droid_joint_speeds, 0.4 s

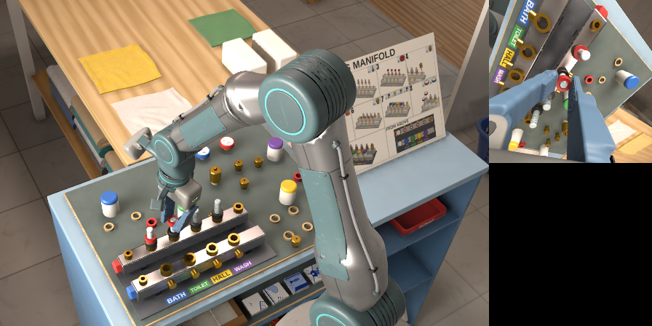R joints -17 18 122 1 31 87, 481 138 121, 14 5 -99, 93 33 14, 23. Torso joints 214. Base. Camera -330 502 1172, 59 -40 -70, -52 -85 5

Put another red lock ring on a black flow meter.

[0.00, 0.05, 0.01, 0.00, -0.06, 0.00, 0.82, 0.000, 0.000, 0.000, 0.000]
